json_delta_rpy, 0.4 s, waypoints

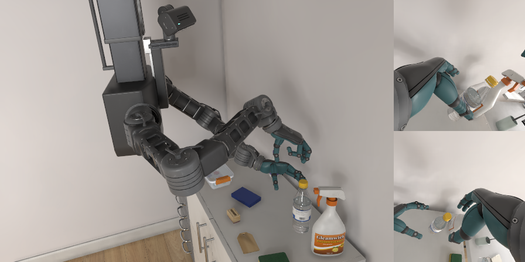R 533 -299 315, 0 -1 -100, 98 -18 0, 70, tips 15 4 124, 24 89 125, 6 89 125, -10 41 66. L 559 -221 154, 24 -91 -34, -97 -26 0, 96, tips 15 12 123, 21 -104 125, 4 -106 125, -13 -107 121. Base. Camera 231 -1313 955, 0 90 -44, 100 -4 -9

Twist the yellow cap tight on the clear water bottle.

{"right": {"position": {"x": 0.1, "y": -0.3, "z": 0.4}, "rotation": {"roll": -0.1, "pitch": 0.0, "yaw": 0.0}, "thumb": {"thumb_x": -0.2, "thumb_y": 0.3, "thumb_z": -0.1}, "index": {"index_x": 0.0, "index_y": 0.2, "index_z": 0.0}, "middle": {"middle_x": 0.0, "middle_y": 0.2, "middle_z": 0.0}, "ring": {"ring_x": 0.0, "ring_y": 0.4, "ring_z": -0.4}}, "left": {"position": {"x": -0.9, "y": 5.2, "z": 4.6}, "rotation": {"roll": -0.1, "pitch": -0.1, "yaw": -0.2}, "thumb": {"thumb_x": 0.2, "thumb_y": 0.2, "thumb_z": 0.2}, "index": {"index_x": 0.0, "index_y": -2.3, "index_z": -0.2}, "middle": {"middle_x": 0.1, "middle_y": -0.2, "middle_z": 0.0}, "ring": {"ring_x": 0.1, "ring_y": -0.2, "ring_z": 0.0}}, "base": {"forward": -0.2, "left": 0.0, "turn_left": 0.0}}
